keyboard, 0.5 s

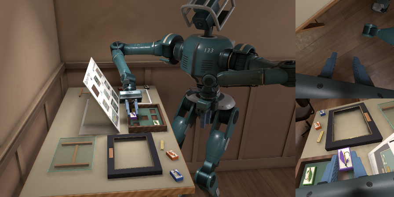R -63 566 1121, 16 55 -82, -98 0 -19, 29. L 265 559 1021, 1 100 0, 63 -1 77, 36. Base. Camera 648, 1 40 92, 100 -2 0

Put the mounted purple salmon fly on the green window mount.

R> x10 B 2 50 -8.2
